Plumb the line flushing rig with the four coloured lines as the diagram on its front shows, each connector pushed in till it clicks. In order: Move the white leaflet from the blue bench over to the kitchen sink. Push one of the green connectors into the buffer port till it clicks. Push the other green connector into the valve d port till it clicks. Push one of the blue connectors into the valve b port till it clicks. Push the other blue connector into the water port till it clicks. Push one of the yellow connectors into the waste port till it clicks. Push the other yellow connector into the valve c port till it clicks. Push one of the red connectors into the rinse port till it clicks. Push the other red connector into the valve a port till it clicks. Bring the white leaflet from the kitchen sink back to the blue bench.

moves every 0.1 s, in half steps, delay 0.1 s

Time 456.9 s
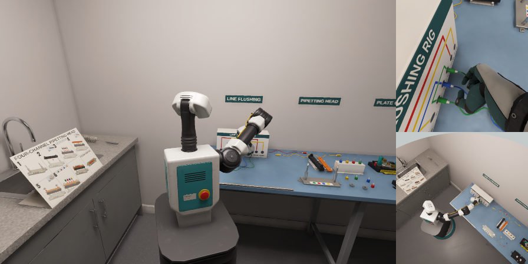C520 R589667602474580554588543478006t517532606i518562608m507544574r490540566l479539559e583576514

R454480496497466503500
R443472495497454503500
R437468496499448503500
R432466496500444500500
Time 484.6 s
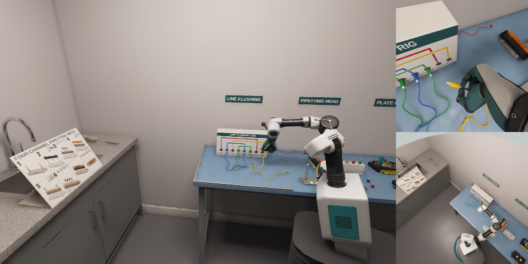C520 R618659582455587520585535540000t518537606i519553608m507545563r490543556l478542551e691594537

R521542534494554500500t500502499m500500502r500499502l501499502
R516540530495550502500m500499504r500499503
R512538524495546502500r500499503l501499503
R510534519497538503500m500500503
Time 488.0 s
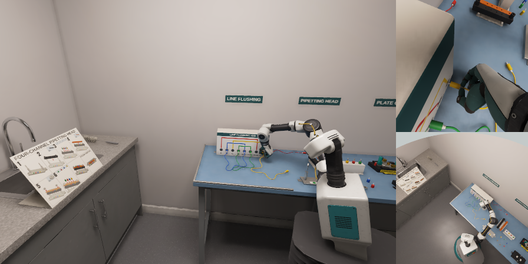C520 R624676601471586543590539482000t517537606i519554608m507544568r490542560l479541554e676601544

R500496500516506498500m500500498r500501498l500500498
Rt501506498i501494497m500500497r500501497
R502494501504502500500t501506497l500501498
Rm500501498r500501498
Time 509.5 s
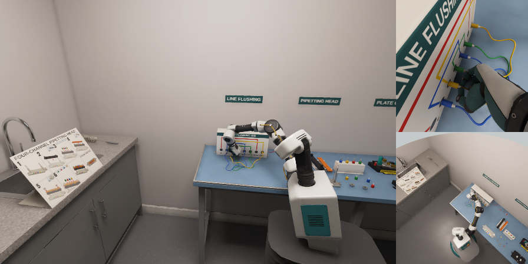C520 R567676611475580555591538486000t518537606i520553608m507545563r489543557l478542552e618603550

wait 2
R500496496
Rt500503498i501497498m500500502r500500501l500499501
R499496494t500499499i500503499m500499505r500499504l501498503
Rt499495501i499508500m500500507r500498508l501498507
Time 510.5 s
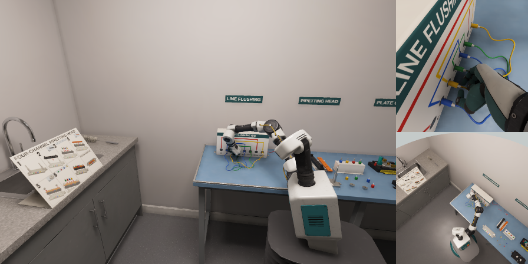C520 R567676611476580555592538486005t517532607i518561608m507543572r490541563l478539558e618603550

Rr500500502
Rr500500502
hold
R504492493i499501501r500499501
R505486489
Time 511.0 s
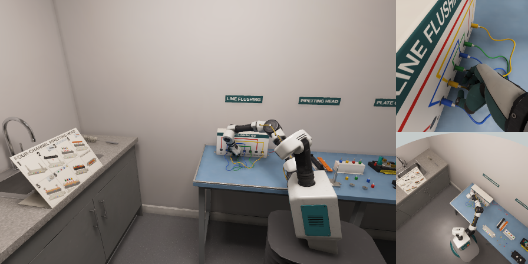C520 R567676611476580555592538486007t517532607i518564607m507543574r490541565l478539559e618603550

R504474482i500500501
R505464473
R503460469i500499500
R503466473i500498500
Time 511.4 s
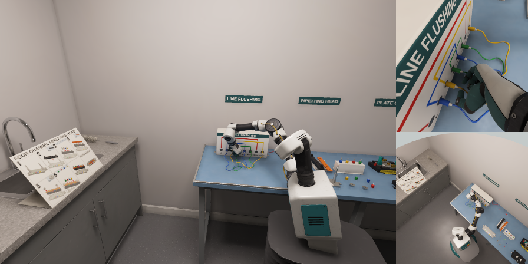C520 R568672608475580555592538486007t517532607i518564608m507543574r490540566l478539559e620601549

R502480482
hold
Ri500499499
R501496498
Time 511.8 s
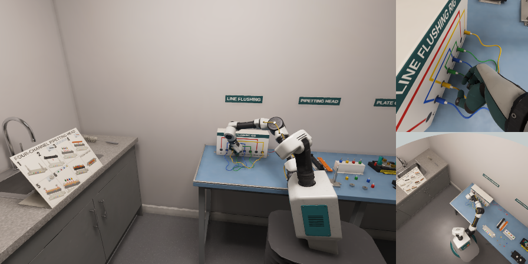C520 R568668604475580555592538486006t517532607i518562608m507543574r490540566l478539559e622598548

hold
hold
R497494489499494502500
R490494478496486502500
R481490462491474504500
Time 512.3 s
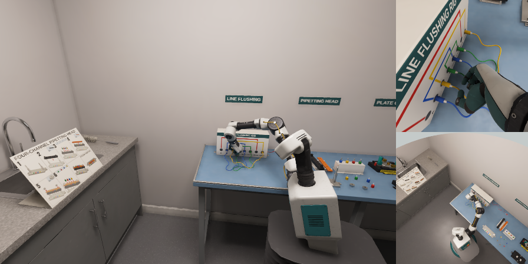C520 R567667603472580553592538490006t517532607i518562608m507543574r490540566l478539559e623597547

R474488448488464504500
R469486433488454504500
R466484422487446506500
R468482416487442506500
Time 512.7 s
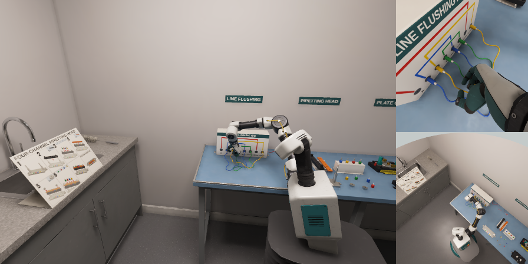C520 R561666591459583538591540511006t517532607i518562608m507543574r490540566l478539559e627595546

R470480415487442506500
R474480413491442506500
R478478411493442507500
R482478411496442507500
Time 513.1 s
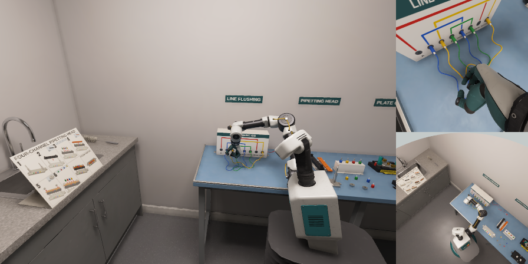C520 R554663573445583511577546543006t517532607i518562608m507543574r490540566l478539559e634591543

R486476409496442507500
R490476407497442508500
R492476408501444510500
R496478415504448509500
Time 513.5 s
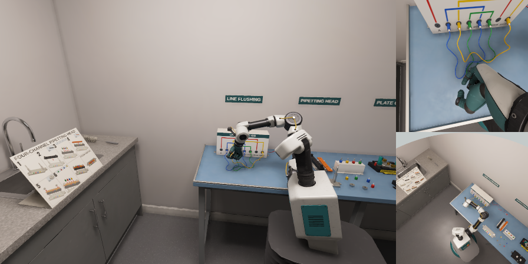C520 R551658553441580485551551569006t517532607i518562608m507543574r490540566l478539559e642589540

R499480426502454508500
R501486446501468506500
R501490465500480504500
R502494482501490503500
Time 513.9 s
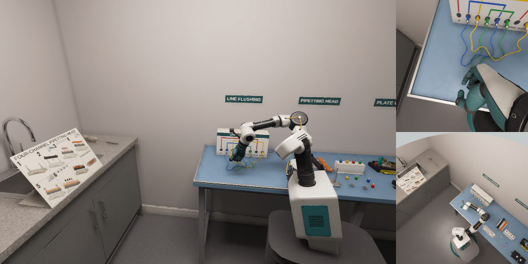C520 R551655539444577470527551582006t517532607i518562608m507543574r490540566l478539559e648587538

hold
hold
hold
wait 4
B500500497
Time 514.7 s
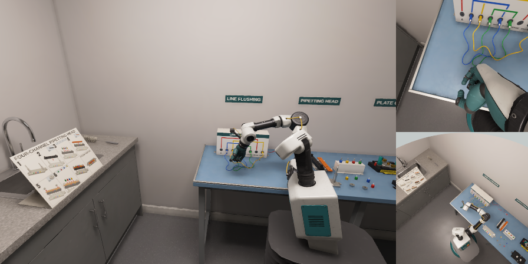C520 R551655538444577469524551583006t517532607i518562608m507543574r490540566l478539559e649588538

B502501490
B503502480
B505503469
B506504458
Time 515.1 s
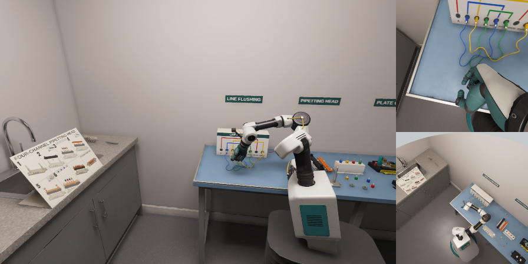C520 R555655542443577472528551581006t517532607i518562608m507543574r490540566l478539559e653588537

R501496498 B508505448
B510506440
B511507433
B512507427
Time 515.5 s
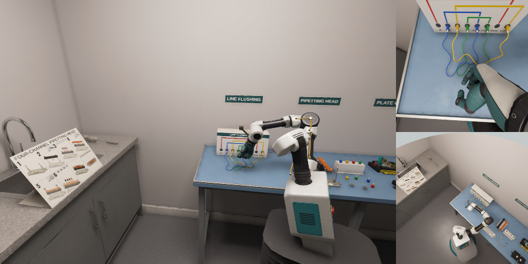C520 R568655552439577480540551576006t517532607i518562608m507543574r490540566l478539559e662588533

B512507423
B513507419
B513508417
B513508418
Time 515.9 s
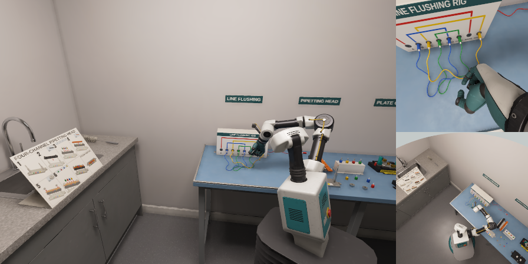C520 R592655564436577495556551565006t517532607i518562608m507543574r490540566l478539559e679588525

B512508420
B512507424
B512507428
B511506434
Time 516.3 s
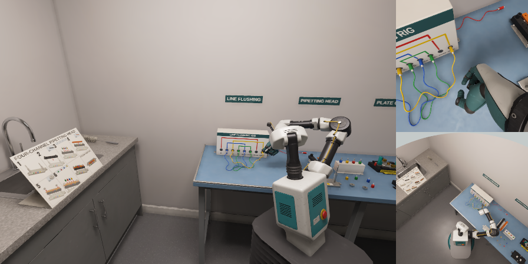C520 R620655570437577511571551549006t517532607i518562608m507543574r490540566l478539559e696588508

B509506441
B507505451
B506504459
B505503471
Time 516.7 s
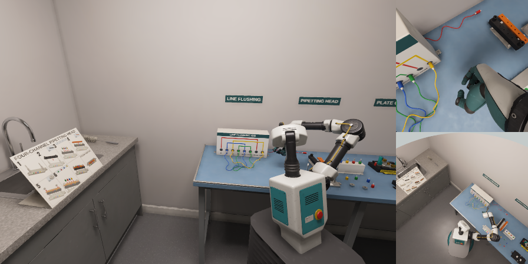C520 R636655571439577520577551539006t517532607i518562608m507543574r490540566l478539559e702588499

B503502481
hold
hold
hold
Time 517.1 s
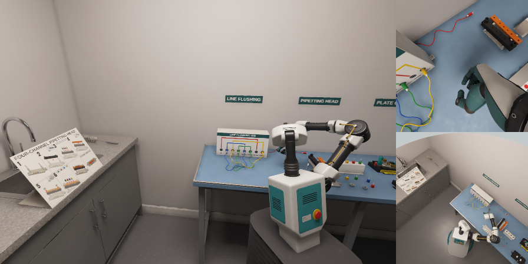C520 R641655570440577522578551535006t517532607i518562608m507543574r490540566l478539559e704588495

R498498501t500497499i499503500 B500500499
R501500508501498497500
R509504527501494496500i500502500
R517508547501492491500t500499500
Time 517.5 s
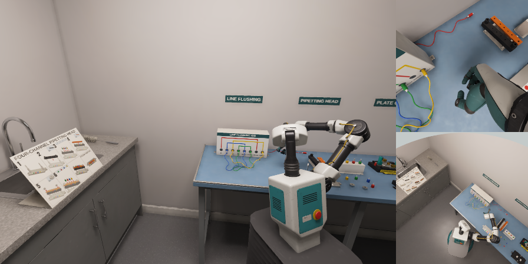C520 R642656572441577522579550536009t517530606i518564608m507543574r490540566l478539559e704588496

R530516572504488486500
R542522591504484480500
R554528602505482475500
R561530604506480473500
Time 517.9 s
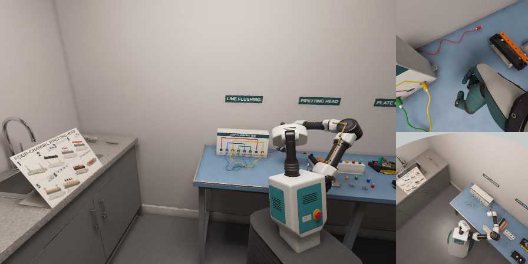C520 R649660588447583518580541544010t517529606i518565608m507543574r490540566l478539559e700589504

R567532604507478470500
R572532599507478468500
R574532592506478467500
R574530585505478465500
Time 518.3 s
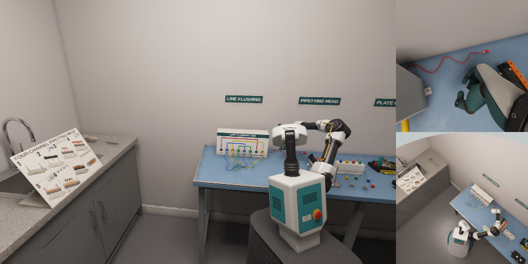C520 R664668610463592514578523558010t517529606i518565608m507543574r490540566l478539559e694593517

R570526572506480467500
R559520559505484471500
R545512540503488478500
R527506525501492485500
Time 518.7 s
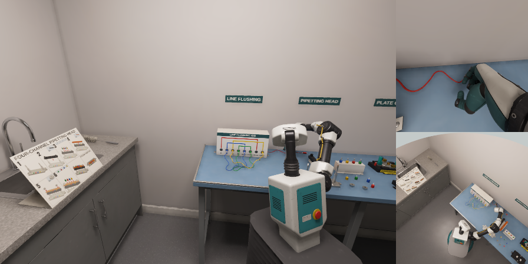C520 R679674624482598512573504569010t517529606i518565608m507543574r490540566l478539559e689599527

R512502511501496491500
hold
R499496496501500497500
hold
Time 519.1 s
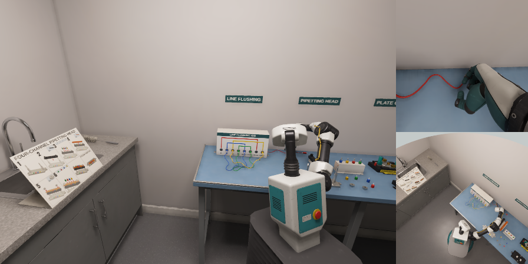C520 R681676627488598512571500571010t517529606i518565608m507543574r490540566l478539559e687601529

R499496496
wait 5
R497496497
hold
hold
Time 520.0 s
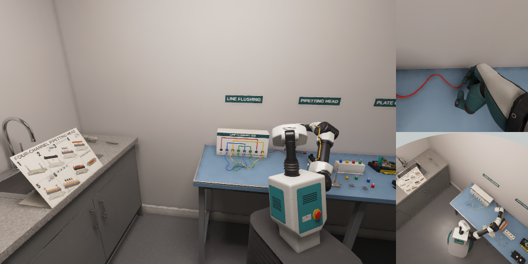C520 R681676627488598512571500571010t517529606i518565608m507543574r490540566l478539559e687601529

hold
R498504501
R496514508
R493528519500498500500
R491536524
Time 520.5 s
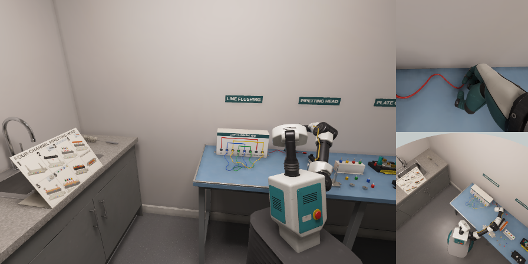C520 R681678628488599512571500571010t517529606i518565608m507543574r490540566l478539559e686601530

R493536517
R495528510
R496516501
R499508498
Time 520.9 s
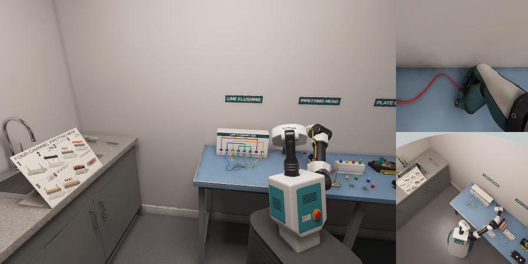C520 R680686632488599512570500571010t517529606i518565608m507543574r490540566l478539559e683606535

hold
R499498496
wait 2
R499498496
R499500496t500504500i500495500
hold
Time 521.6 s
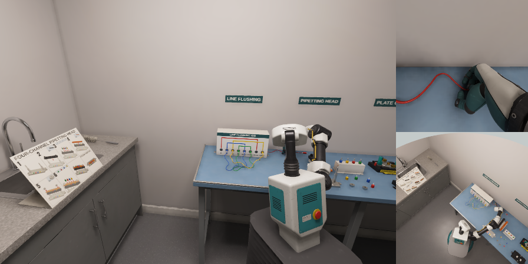C520 R680687632488598512570500571010t517529606i518564608m507543574r490540566l478539559e682607536

hold
Rt500503500i500495500
R499500498t500502501
Rt500502501i500496501
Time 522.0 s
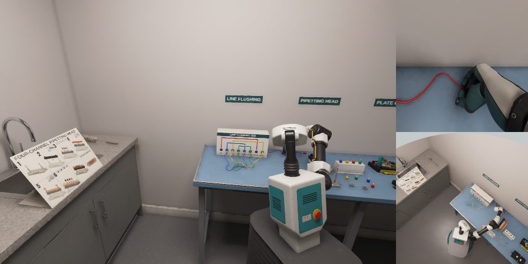C520 R679687632488598512570500571003t517533606i518559607m507543574r490540566l478539559e682607536

Rt500502501i500496501
Rt500503500i500495500
Rt500503500
Rt500503500i501495499
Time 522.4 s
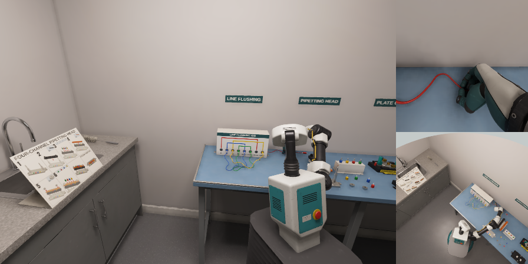C520 R680687632488598512570500571000t517537606i519553608m507543574r490540566l478539559e682607536

Rt500503500
Rt500503500i501496499
Rt500499500i500499500
Rt500503499i500496498m500500499r500500499
Rt501505497i501494496m500500497r500500497l501501497
hold
Rm500500497r500500497
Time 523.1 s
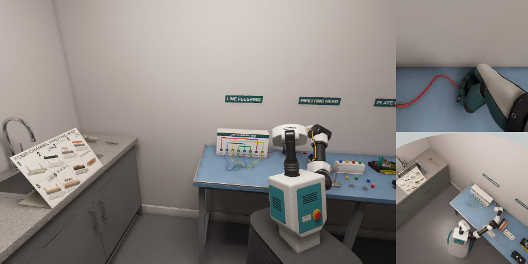C520 R680687632488598512570500571000t517537606i519551608m507543573r490540565l478539559e682607536

Ri501495497m500500497r500500497l501501498
Rm500500497l501501498
Rm500500497r500500497l500500498
R499500496t500505498m500500497r500501497l500500498
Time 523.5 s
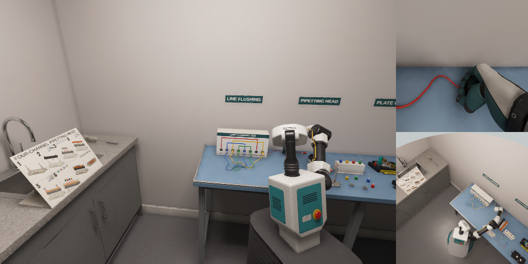C520 R680687632488598512570500571000t518538606i520551608m507543568r490540561l479540555e682607536

Rm500500497l500500498
R501496496m500500497r500501497l500501498
R503490495l500501498
R515482493m500501498r500501498
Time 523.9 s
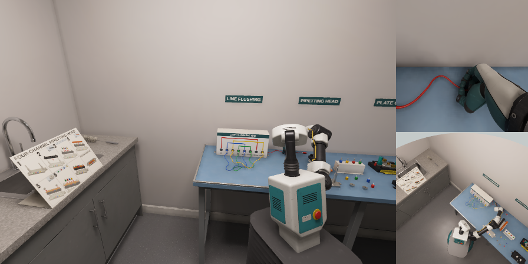C520 R680687632488599512570500571000t518538606i520551608m507543565r490541557l478541552e682607536

R526476490l500501499
R545480483t500503499i500496498m500501499r500502499
R558488479t500502499i500497498m500500501r500501501l501500501
R569492478m500500503r500500503l501499502
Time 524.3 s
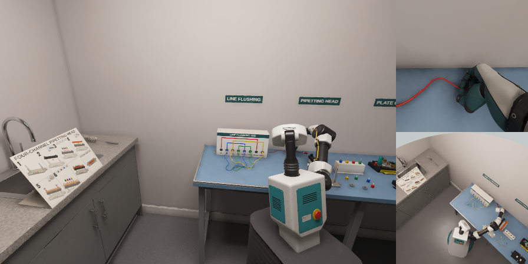C520 R687684630488598512570500571000t518537606i520551608m507544563r490543556l478542551e687606533

R574494476i500497498l501499503
R576496474m500500503r500499502l500499502
R576498474r500499502
R574496476l500499501
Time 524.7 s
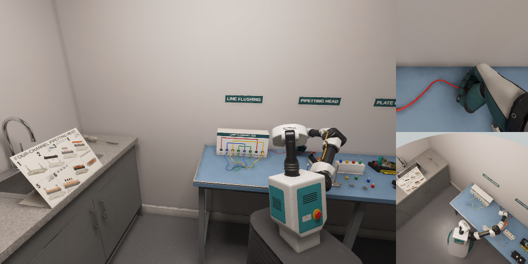C520 R702683626487598512570500571000t518537606i519551608m507544567r490542559l478541554e699610527

R574496476
R574496474
R574496474m500500501
R574496476
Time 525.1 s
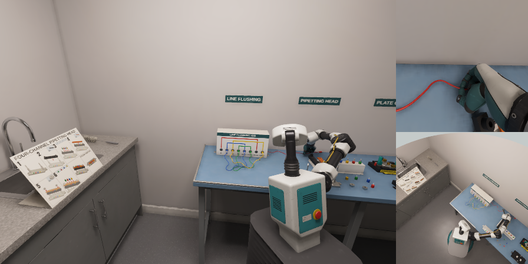C520 R718684622487598512570500571000t518537606i519551608m507544567r490541560l478540555e709616520

R574496474
R574496474
R574496474
R562500478
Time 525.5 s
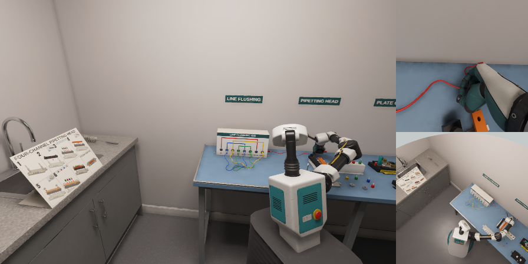C520 R734684617487598512570500571000t518537606i519551608m507544568r490541560l478540555e717623515

R546502481t500503499
R527504487
R514502491
R504500492
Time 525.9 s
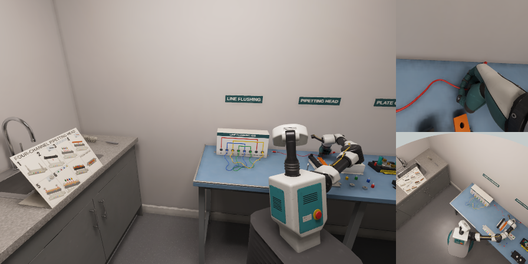C520 R743685615487598512570500571000t518537606i519551608m507544568r490541560l478540555e720628512

hold
hold
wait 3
R496496493
hold
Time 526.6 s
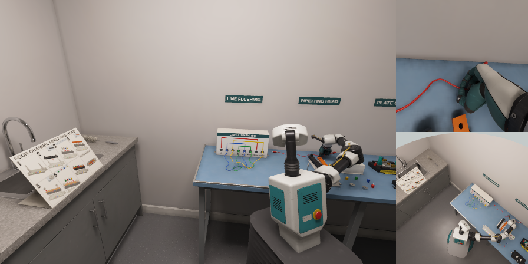C520 R744685615488599512570500571000t518537606i519551608m507544568r490541560l478540555e720629512

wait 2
Rt500502499i500499498
Rt500498500i499505500m499500502r500500502l501500502
Rt500493501i499511500m499499505l501499503
Rt500491502i498512500l501498503
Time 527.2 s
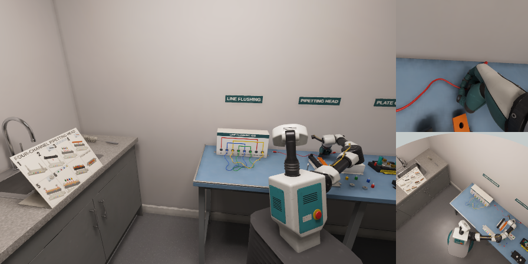C520 R744685615488598512570500571000t517537606i519554608m506544569r490541561l479540556e720629512

Ri499509500r500500502l500499502
Rt500497499m500500502l500500502
Rr500500502
Rt500500499r500500502
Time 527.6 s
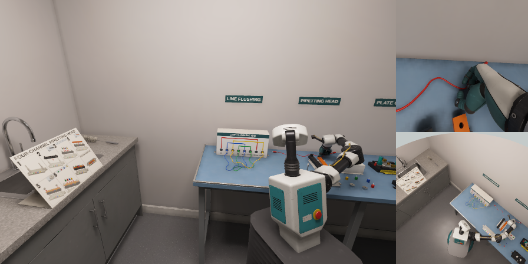C520 R744685615488599512570500571010t517529607i518565608m506543573r490541564l479539559e720629512

hold
Rr500499501
R498490494
R498480494
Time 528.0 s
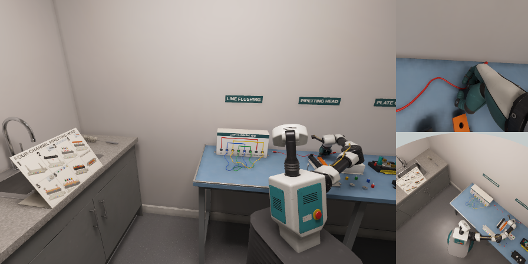C520 R744685615488599512570500571010t517529606i518565608m506543574r490540566l479539559e720629512

R498464494
R496450493
R496446495
R498458494
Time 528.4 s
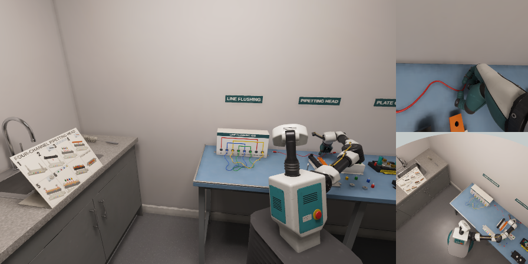C520 R744678615488598512570500571010t517529606i518565608m506543574r490540566l479539559e720627511

R498474494
hold
hold
hold
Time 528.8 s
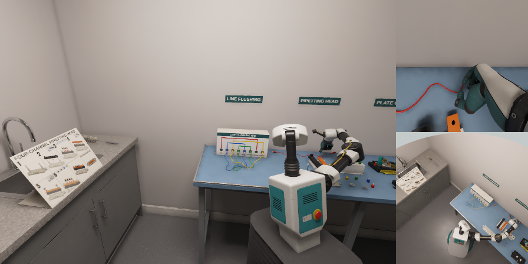C520 R744674615488599512570500571010t517529606i518565608m506543574r490540566l479539559e719625512

R485492499503496501500
R467488502503492503500
R440482509505486503500
R416478514508480504500
R394474515508476506500
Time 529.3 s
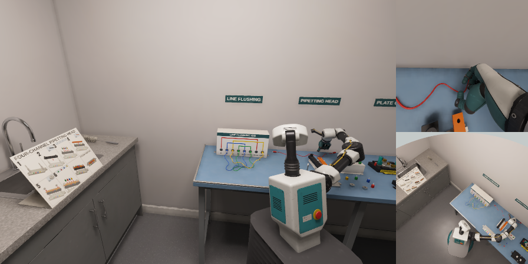C520 R738673616486598513566500575010t517529606i518565608m506543574r490540566l479539559e719624511

R380474511508472506500
R373472505508470506500
R373474497509470508500
R372474489507470508500
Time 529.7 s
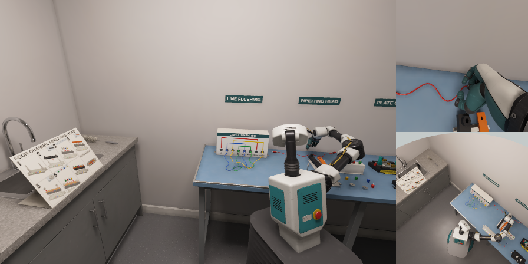C520 R714668620480597515551497586010t517529606i518565608m506543574r490540566l479539559e718619511

R375476484507472508500
R386478478507474508500
R403482474505478509500
R432488478502484506500
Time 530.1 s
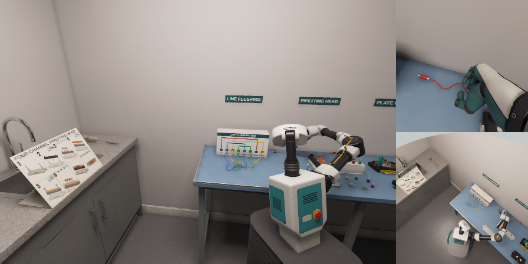C520 R688664617472595515533495594010t517529606i518565608m506543574r490540566l479539559e717615510

R457492484501490504500
R480494490501494502500
hold
R499496496
